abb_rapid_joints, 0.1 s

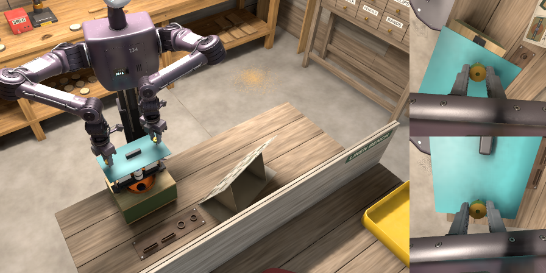R joints 112 44 -121 119 -69 7 -134, 413 -180 1076, 0 1 -100, 90 43 0, 27. L joints 109 19 -113 119 -67 8 136, 360 38 1076, 0 1 -100, 79 61 0, 25. Torso joints 881. Base. Camera 1443 -102 2231, -65 22 -73, 33 94 -1
T_ROB_R: MoveAbsJ [112.1,44.1,-120.9,118.6,-68.9,6.6,-133.7], vmax, fine, tool0;
T_ROB_R: g_MoveTo 26.8;
T_ROB_L: MoveAbsJ [109.4,18.5,-113.4,119.0,-66.8,7.9,136.2], vmax, fine, tool0;
T_ROB_L: g_MoveTo 25.0;
Set_torso [881.4];
Set_base [0.0,0.0,0.0];

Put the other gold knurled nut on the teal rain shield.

T_ROB_R: MoveAbsJ [110.6,43.9,-121.5,118.3,-67.7,5.0,-133.9], vmax, fine, tool0;
T_ROB_R: g_MoveTo 0.1;
T_ROB_L: MoveAbsJ [108.0,18.1,-114.4,118.6,-66.1,6.1,136.0], vmax, fine, tool0;
T_ROB_L: g_MoveTo 0.0;
Set_base [0.0,0.1,0.0];
